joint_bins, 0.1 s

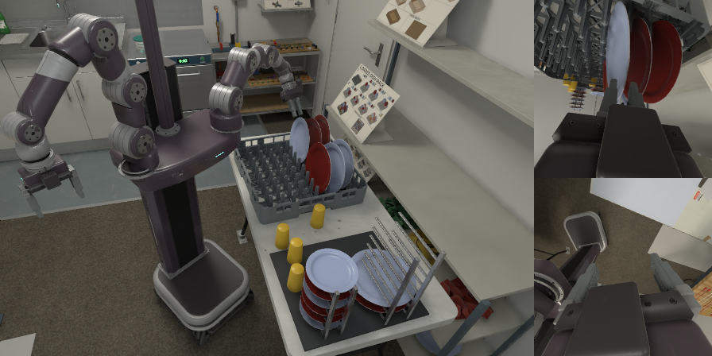R joints 75 -8 13 122 0 52 -75, 125 -444 440, 0 -1 -100, 0 -100 1, 94. L joints 107 52 36 40 -146 -78 -144, 43 648 243, 62 -16 -77, 34 94 7, 22. Torso joints 805. Base. Camera 955 -538 1083, -52 56 -65, 72 70 3

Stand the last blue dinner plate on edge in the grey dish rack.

128 128 128 128 128 128 128 255 125 125 126 131 136 125 140 60 128 128 128 128
